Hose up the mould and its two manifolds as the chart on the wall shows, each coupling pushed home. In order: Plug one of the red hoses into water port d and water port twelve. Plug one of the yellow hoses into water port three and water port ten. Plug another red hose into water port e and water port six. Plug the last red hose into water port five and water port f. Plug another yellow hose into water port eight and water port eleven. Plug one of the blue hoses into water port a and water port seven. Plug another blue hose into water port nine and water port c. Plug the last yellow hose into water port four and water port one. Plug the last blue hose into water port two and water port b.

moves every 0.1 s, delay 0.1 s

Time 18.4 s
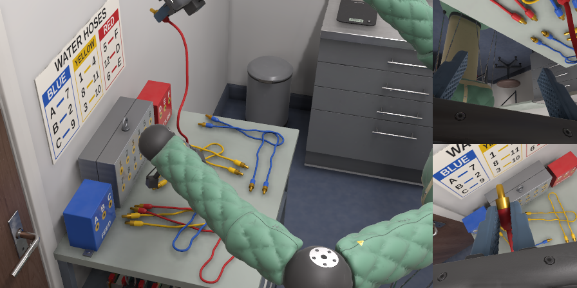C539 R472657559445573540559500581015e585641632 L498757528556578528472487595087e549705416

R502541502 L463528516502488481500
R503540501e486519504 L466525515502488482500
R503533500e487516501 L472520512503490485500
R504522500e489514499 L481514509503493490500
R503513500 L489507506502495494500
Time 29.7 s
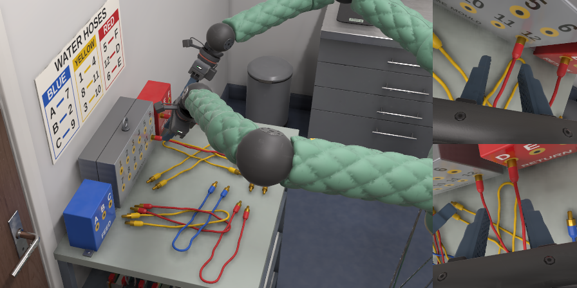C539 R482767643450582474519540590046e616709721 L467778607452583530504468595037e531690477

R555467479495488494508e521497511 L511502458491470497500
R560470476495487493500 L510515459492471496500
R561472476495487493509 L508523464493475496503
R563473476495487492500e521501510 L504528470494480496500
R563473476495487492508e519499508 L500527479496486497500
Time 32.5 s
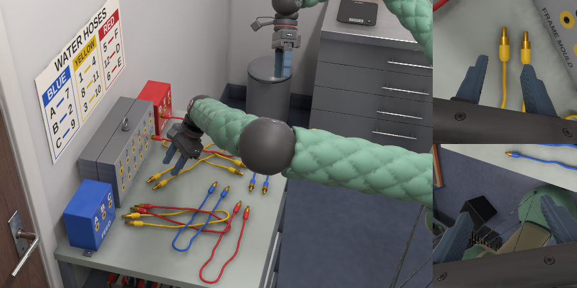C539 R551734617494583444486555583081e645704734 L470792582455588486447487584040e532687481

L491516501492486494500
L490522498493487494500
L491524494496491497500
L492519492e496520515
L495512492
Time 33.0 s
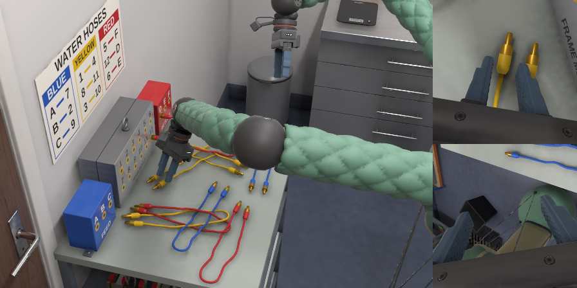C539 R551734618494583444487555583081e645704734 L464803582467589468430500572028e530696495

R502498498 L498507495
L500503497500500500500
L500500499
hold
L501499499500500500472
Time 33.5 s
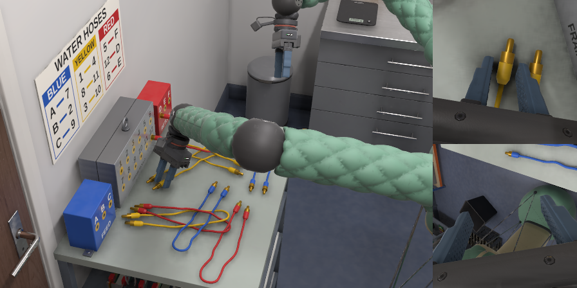C539 R551734617494583444486555583081e645704734 L463806580467589468430500572028e529698495

hold
hold
hold
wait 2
L500493499
L500486499
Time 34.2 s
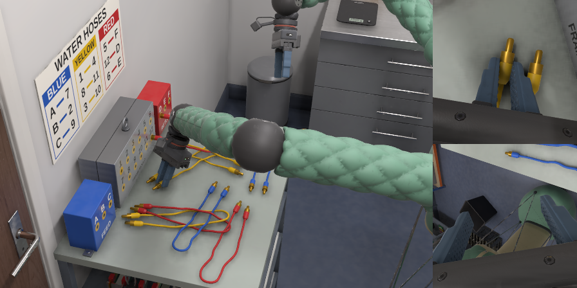C539 R551734617494583444486555583081e645704734 L463806580467589468430500572014e529698495

L501474499
L502464499500501500500
L503450499499502501500
L506440500499504502500
L508431501498507503500e511465498
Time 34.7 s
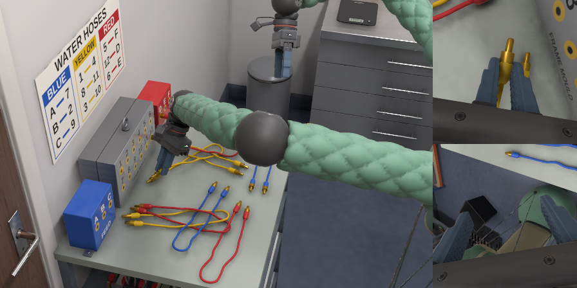C539 R551734617494583444486555583081e645704734 L463791580466588468432500573014e531689492

L511426502497510504500e514461498
L513424503496512504500e516461496
L514427502496513505500e516465495
L513425502496512505500e517465494
L513425502497512505500e517468494
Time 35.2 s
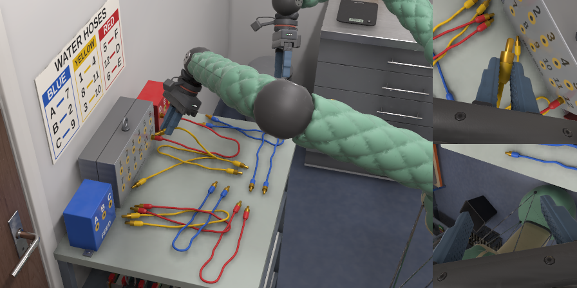C539 R551734618494583444486555583081e645704734 L468757582455584470444500583014e540666486

L512423503498511505500e518470494
R500499499501501500500 L511424502498510505500e518472495
R497501498502502498500 L511425502498509504500e517475497
R492505497503504496500 L510426502498509504500e517477498
R483512497506507492500 L508426502499508503500e516480499
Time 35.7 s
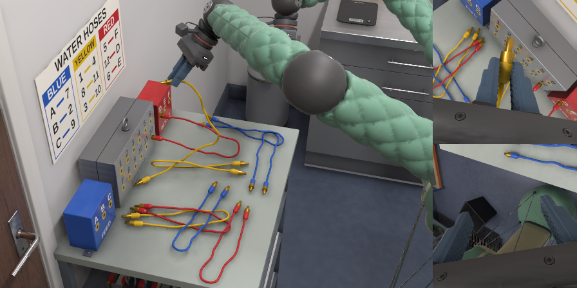C539 R551734617494583445488554583081e644704733 L475713584441578478464500593014e552646479

R475518496508510488503 L506429500499506503500e514482502
R468523494508513484500 L504429499500504502500e513484505
R466525494508515482500 L503433499500502501500e512486509
R466525494507517480500 L502436499e510488513
R466524493505518479500 L502441500e508490515
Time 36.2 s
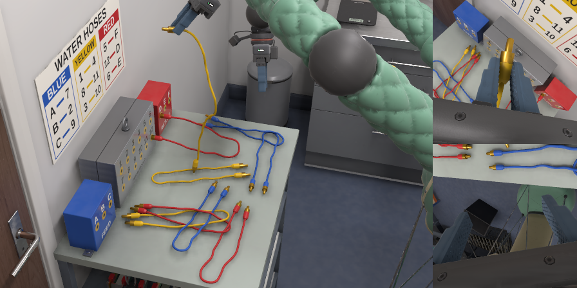C539 R536745616506590456518542589084e626699725 L478676585436575483474500597014e563634477

R465525492503519478500 L503453500500500501500
R466524491501519479503 L502474498
R464525490498520478500e459515473 L501497497
R464524489496521478500 L500518498
R463522488494522479500 L500534498
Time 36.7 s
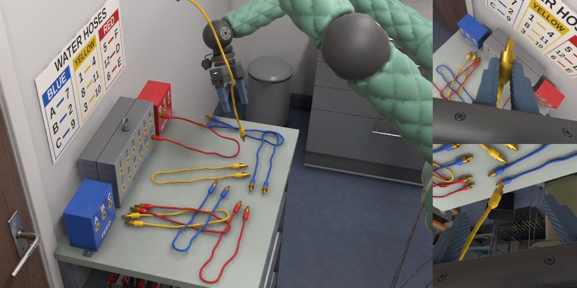C539 R517759612528584453561523576087e604701711 L478658585436575483474500597014e567630479

R464522489492522480503 L502541498
R466520489490521482500 L502540499e486515502
R470516490490519485500e480545486 L503533500
R478511493492515490500e487547491 L503522499e490512506
R486507495494510494500e491540493 L503514498e489511505
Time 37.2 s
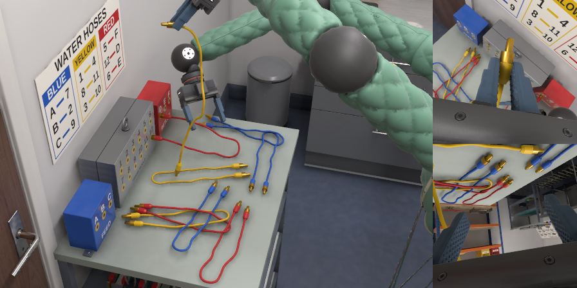C539 R497771607532563430590504544090e592717703 L478678585435574483474500597014e563634477

R494501496497505497500e494524494 L502504498
hold
hold
hold
hold
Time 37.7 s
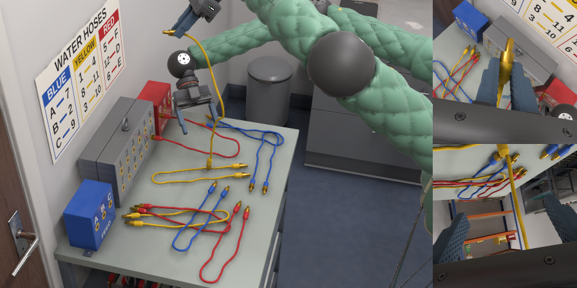C539 R494773605529557423593500536090e591726703 L478682585436574483474500597014e562636476

hold
hold
R501498500
hold
hold
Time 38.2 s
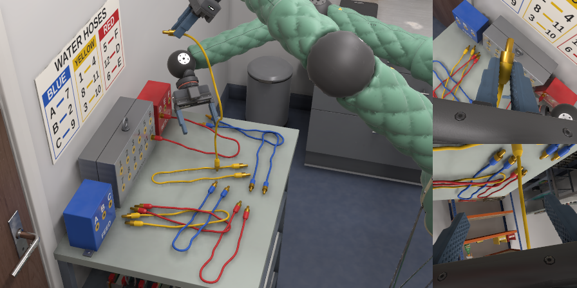C539 R494773606529557423593500536090e591726703 L478682585436575483474500597014e562636477

hold
hold
R503504499500500500493e497516496
R506512499499500499472e498526497
R510523500498500497500e500529498
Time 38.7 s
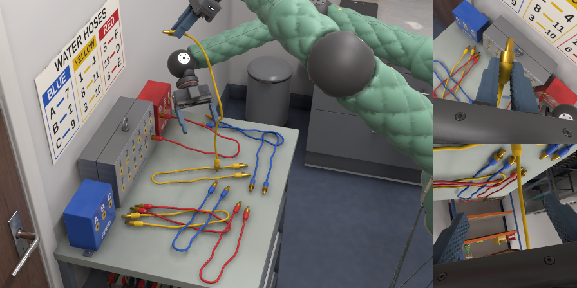C539 R494774606529557423593500536090e592728703 L478682585436575483474500597014e562636477

R513530501498500496474
R515533499498500496500
R516532496498500497496
R514526490498501498500
R512519484
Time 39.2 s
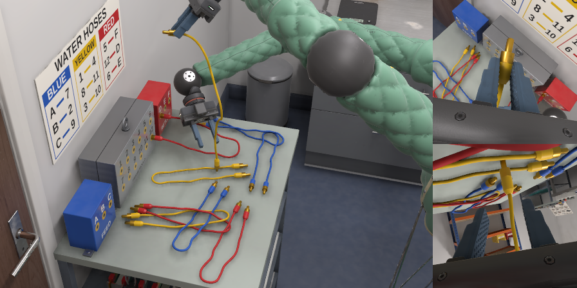C539 R500790606533552421593496536040e595740705 L478682585436575483474500597014e562636476

R511515480e492510491
R509512480
R507508484 L501499498
R505505489
R503502495
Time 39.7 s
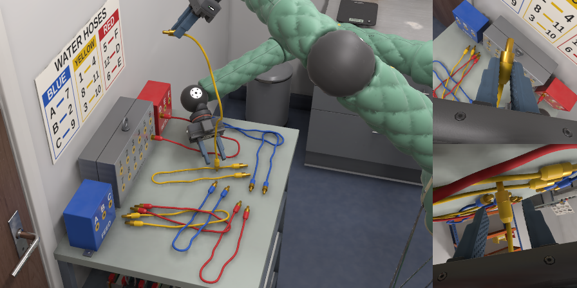C539 R505798597532551421594495535040e594744704 L478682585436575483474500597014e562635476

hold
hold
R500498499500500500460
hold
hold
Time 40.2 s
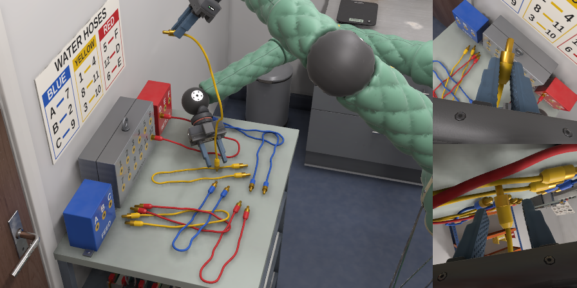C539 R506799596532551420594495535040e594745704 L478682585436574483474500597014e562636476

hold
hold
hold
hold
hold
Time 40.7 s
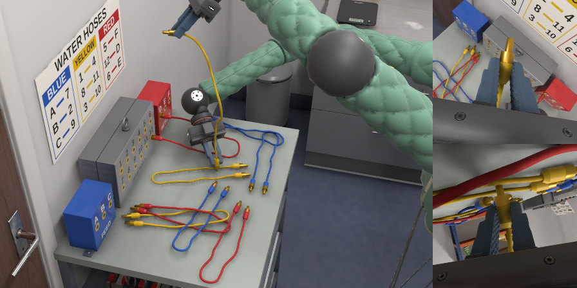C539 R505799596532551420594495535015e594745704 L478682585436575483474500597014e562636476

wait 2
R501491499502499500500
R501483499504497501500
R501470500508494504500
R500460500511492506500e486466490
R495453500516488508500e479454482
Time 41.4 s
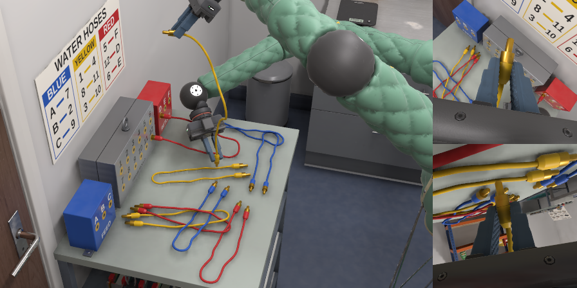C539 R505793596535557425592495539014e593740704 L478682585436575483474500597014e562635476

R489452499520485512500e473450473
R482458498524482516500e469449464
R476466498526479519500e470449459 L501499498
R472481498526479522500e473459459 L502505494500501499500
R469491498525479525500e479465463 L503510490501503499500
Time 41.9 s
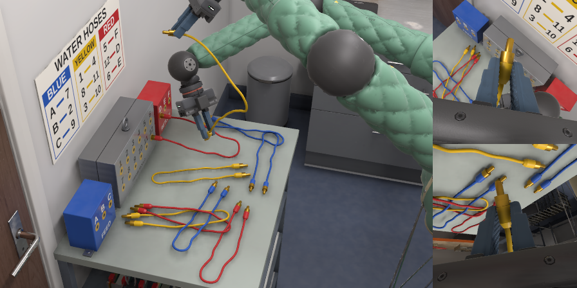C539 R498771596533587463578497563014e582712692 L478682585436575483474500597014e562635476

R468503497523478527500e483474468 L505520482501505498500
R467512496521478529500 L507531474501507497500
R466524495518479530500 L508540466501508496500
R465532495515480530500 L509546462501509496500
R467537496511482526500e490513488 L509548463501510495500e491529457
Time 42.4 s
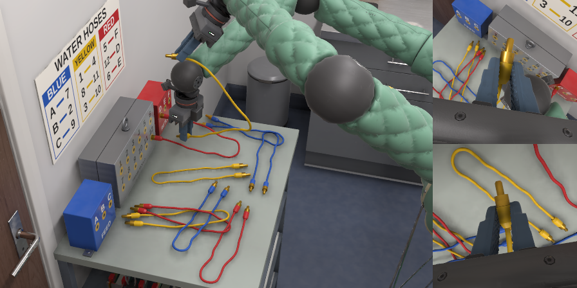C539 R480775595490599507549499587014e575697679 L480696574437577490484500599014e559642461

R468538498508485523500e489518490 L508551465500510495500e492531460
R471533501505489517500e489522490 L505552470500511495500e489534466
R476527503503493511500 L500555478500511495500e486537474
R481520504501496506500 L495557485500512494500e483538483
R487514504500498503500 L491560490499512494500e481539490
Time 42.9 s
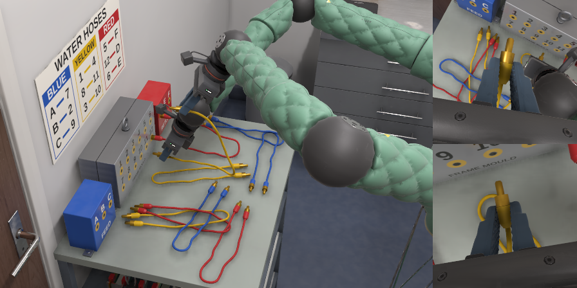C539 R463792595454588514528499596014e572703675 L482724557443582502503500600014e557656439

R494505503 L488555494499511495500e481537496
L488550497499510496500e481535501
R502498501 L488541499500508496500e483530504
L488529501500506497500
L490518502500504499500
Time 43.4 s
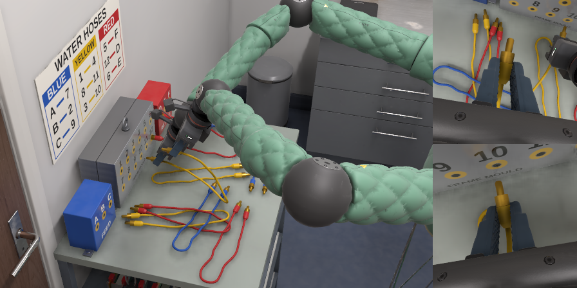C539 R459796596452587513526500596014e571706674 L475753553453588511522500597014e549672434

L494508502500502500500
L498502502
hold
hold
hold
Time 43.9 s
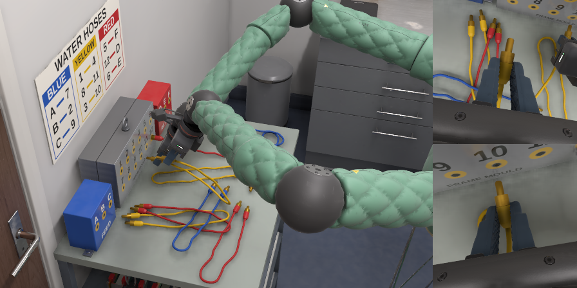C539 R460796596452587513526500597014e571706674 L472759554455588513526499597014e547676435

L501498500
hold
L501498502
R502498502
L502498502
hold
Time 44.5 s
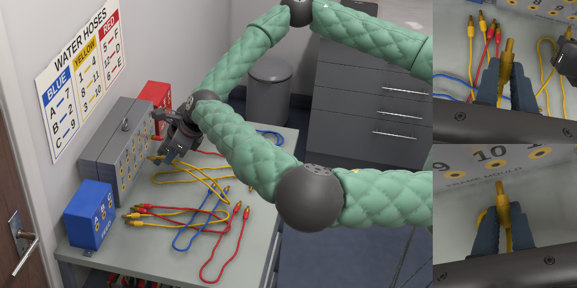C539 R460796596452587513526500596014e571706674 L472759554455588513526499597014e547676435

hold
hold
R497498502
R492498503500500499500
R489498504
R488498504
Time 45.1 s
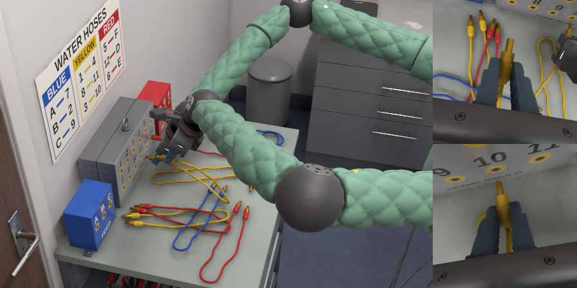C539 R458796596453587513526500597014e570706674 L472759554455588513526499597014e547676435

R491498503
R493498503
hold
hold
hold
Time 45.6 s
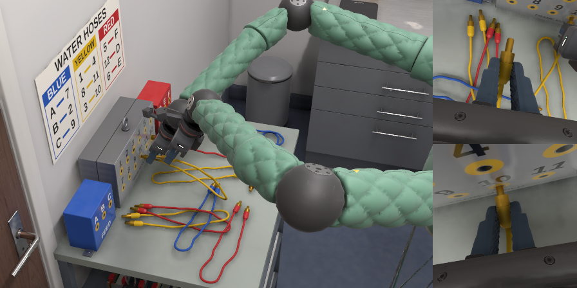C539 R454796597454588513526499596014e569708672 L472759554454588513526499597014e547676435

R494498503
R490498504
R488498504e493507489
R486498505
R486499505500499502500
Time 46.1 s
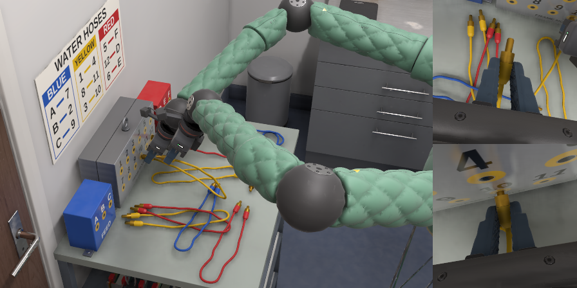C539 R453796598455588513527499596014e568708671 L472759554454588513526499597014e547676435

hold
R490499504
hold
R491499503
R497499502500500502500
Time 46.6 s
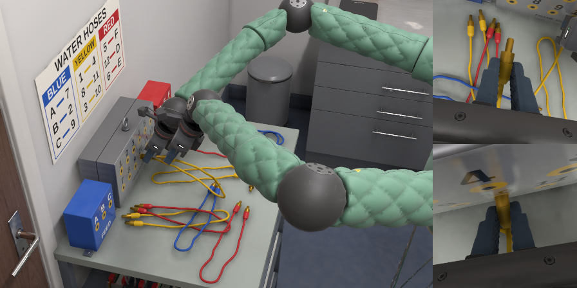C539 R451796598456589513526499597014e568709670 L472759554454588513526499597014e547677436

R503499500500500501500
R504499500
R504499499500500500516
hold
R503498500
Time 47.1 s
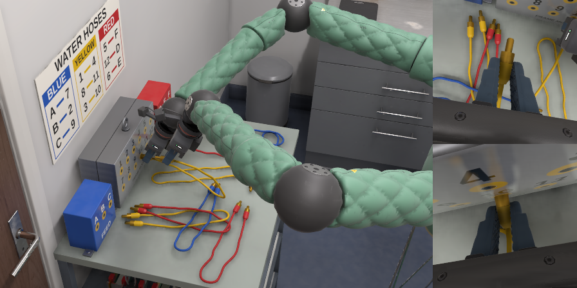C539 R452796598456589513526499597021e568708671 L471759554455588513526499597014e547676435

R502497501
R502497501
R503494500
R506489499
R511480498e501492499
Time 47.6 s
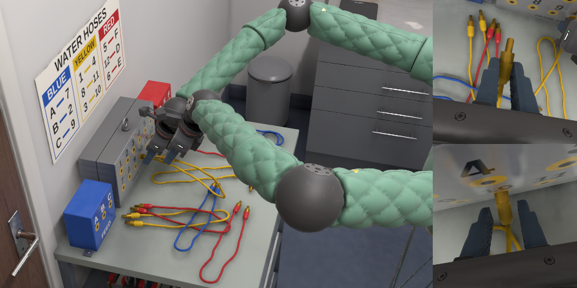C539 R452795598456589513526499597030e569708671 L472759554455588513526499597014e547676435

R517471498499500500503
R524461498498499500500
R531457498496498499506e514484517
R539457500493498498500
R548458501490497497507
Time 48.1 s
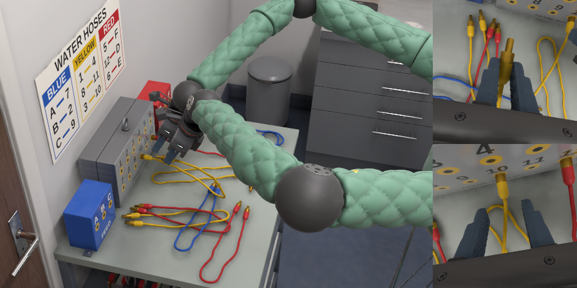C539 R462779596456589510525502597039e575698678 L472759554455588513526499597014e547676435

R556466503488496496500e530498539
R561472503487495495509e533502541
R566478502486494494500e536507542
R567482502486493494508e537513541 L501499501
R568483502485493494500e539517540 L500501505
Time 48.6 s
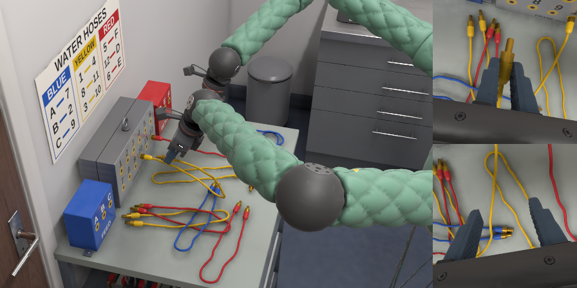C539 R492762597462592487518521596055e594694700 L472759554454588513526499597014e547676435

R569483503485492494509e542517539 L499503510
R569482503485492494500e543518536 L497507520499500500500
R568482502486492494506e542518532 L496511528
R561484502488492494500e537519527 L494515535
R552487501489493495500e531516520 L493517538
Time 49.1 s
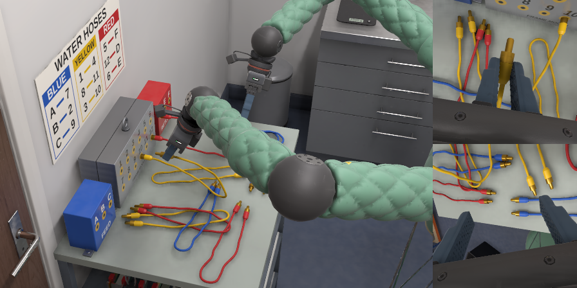C539 R524754598473588462509542590078e619700721 L471761561455588512526500597014e543677444

R539490500492495496500e523514515 L491518537
R524493499495497497500e512510508 L489518532
R512496498 L486517524
R504498498499499499500 L484517517
L483514510
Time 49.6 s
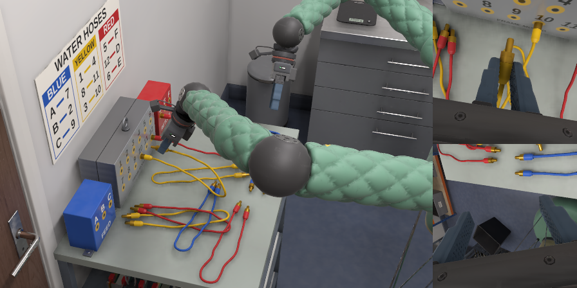C539 R545749599482583447505554584078e631705728 L465772581455588512526501597014e536683462

L484512505
L489507502
L494504501
hold
hold
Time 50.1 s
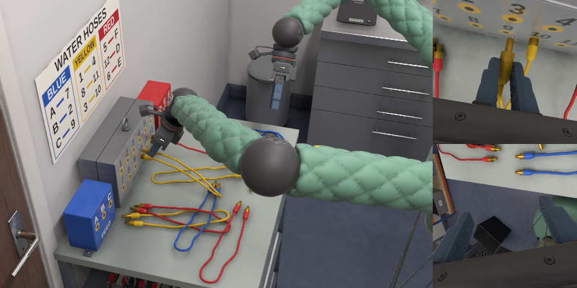C539 R545749599483583447504554584078e631705728 L457779585455588512526500597014e533688468

hold
hold
R501499498
R501499497 L501499498
R501498496 L501498497
hold
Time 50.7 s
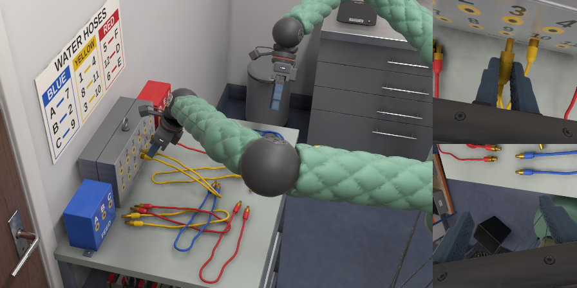C539 R545749599483583447504555584078e631705728 L457779585455588512526500597014e533689468

hold
R501499499 L501499499
hold
L498499500
L493498501
L490498502
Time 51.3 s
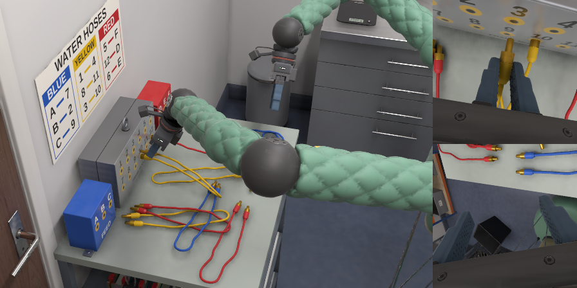C539 R545749599483583447504555584078e630705728 L456779584455588512526500597014e533689468

L489498502e496507515
L489498502e496508514
L492498501
L496499500
L498499500
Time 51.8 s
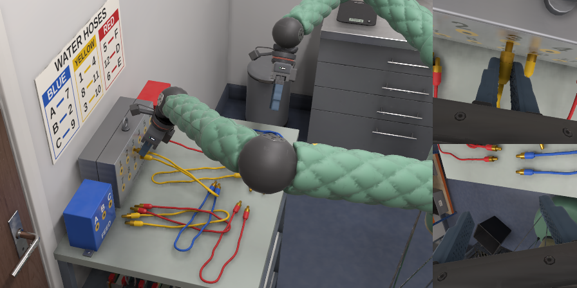C539 R545749599483583447504554584078e630705728 L451779586455589512526500597014e532690472

hold
hold
L496499500
L493499501
L491499502
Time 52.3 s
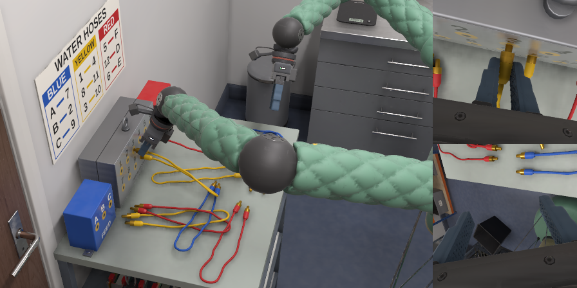C539 R545749598483583447504554584078e630705728 L450779586455589512526500597014e532690472

L491499502
L489499502
L487499503
hold
L491499502
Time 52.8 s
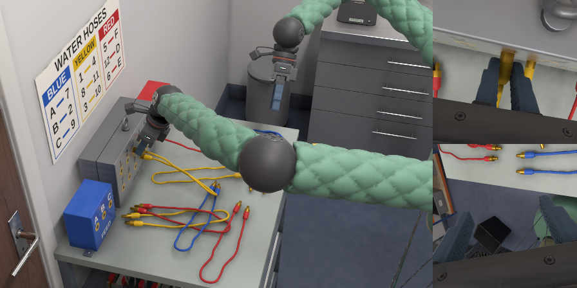C539 R545749598483583447504554584078e630705728 L448779586457590511526501597014e531692475

hold
R500499499
L492499501
L497499500501500502500
L503498498500500500500
L504498498
L504498498500500500516
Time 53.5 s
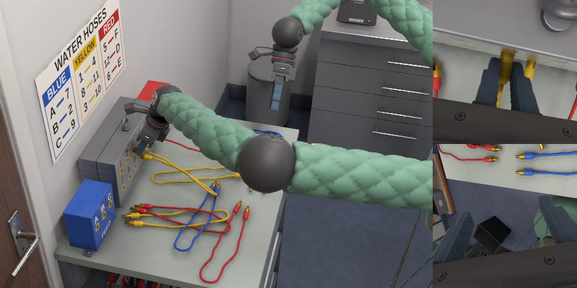C539 R545749599483583447505555584078e630705728 L448779586457590511526501597014e531692474

hold
hold
hold
R500499498
R498502493502503501500 L503495499
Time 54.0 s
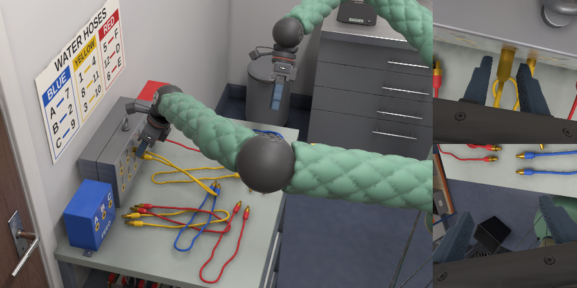C539 R545749599483583447504554584078e630705728 L449778586457590511526501597030e531691473

R496507486504508501495 L506489498
R493513475507514502500 L510478495
R490519465510520503489 L513470491501501499503
R488524459513524503500e439487458 L514463485501502498500e506488486
R487527455514527503493e426510448 L515459478501502497509e508486480
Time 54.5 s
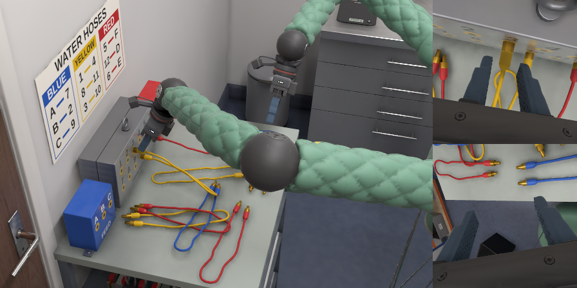C539 R542754591474586456516548586067e618699721 L452772585457590511526501597030e533687469

R487527455514527502500e422533443 L514462471502503495500e508492472
R488526458513526501500e425544438 L513468464503505494500e508500464
R490525460513525499494e434539433 L512476459503506493507e509506460
R491525459513524498500e441526427 L513482453503507491500e509512458
R492524459513524498494 L514488449503508490508e510517456
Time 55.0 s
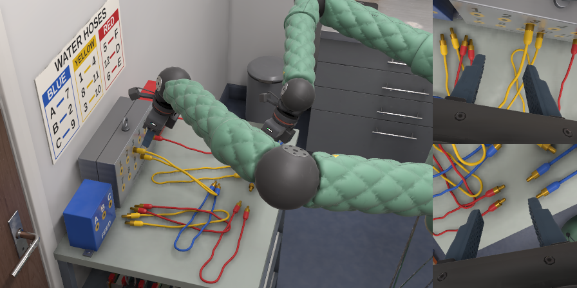C539 R534770567461592499559526576054e581711690 L459753568467593518533494594046e540680449

R492526457514525496500 L515492442504509489500e512521453
R493527458513524495496 L517497438504509489509e514524453
R494528466511521495500e473503431 L517499435503510488500e516525455
R494528477508517496500e482497445 L518498435502511487508e517524459
R495522490505510497500e490503468 L519497435502512487500e517522464
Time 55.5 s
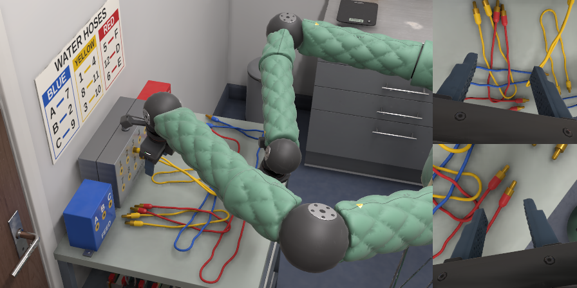C539 R530783547474591533586507550044e558714649 L466750540486595527544482588063e550689421

R497517500502505498500e495511487 L518497436501512487506e516520469
R499509504 L515498446501510489500e512517477
L512498458500507492500e508513485
L510499465500506493503e503519490
R501499500 L509498470500506494500e498536492
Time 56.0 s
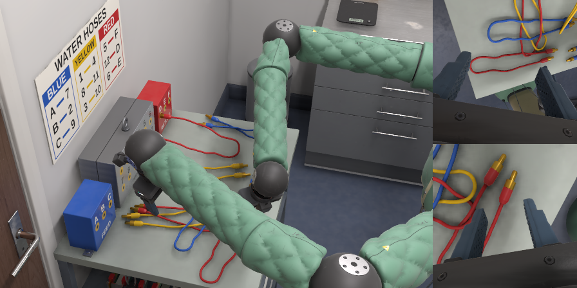C539 R528793543483589542593500538044e556714641 L475750506514594530555467576077e560697403

L507498476500505495500e495549494
R501499500 L505499482500503496500e494544498
L503499492e493526503
hold
L502498502
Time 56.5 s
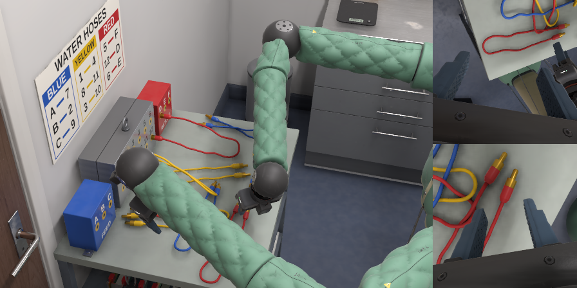C539 R527793542483589542592500538044e556714641 L477750494524593530558462572080e561714397

hold
hold
hold
R501499501 L501498503
R501499502
